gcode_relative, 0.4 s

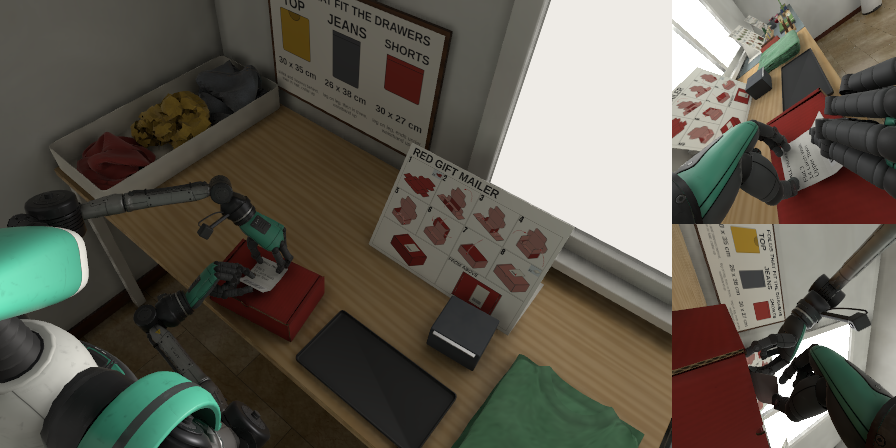R 454 -8 899, 56 -75 -35, 67 16 72, 7, tips 15 31 124, 16 62 126, 6 43 74, -10 40 66, -21 39 60. L 537 -8 874, 0 -4 -100, -9 99 -4, 40, tips 15 -19 124, 24 -74 125, 6 -74 126, -10 -40 66, -21 -39 60. Base. Camera -21 -493 1854, 57 31 -76, 49 -87 1

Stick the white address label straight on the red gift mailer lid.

T1 G91 G1 X0.0 Y0.0 Z0.0 A0.0 B0.0 C0.0 S5.8
T2 G91 G1 X0.1 Y-0.5 Z-7.2 A0.2 B0.2 C-0.1 S39.6
T2 M100 (thumb) -1.0 -0.3 0.2
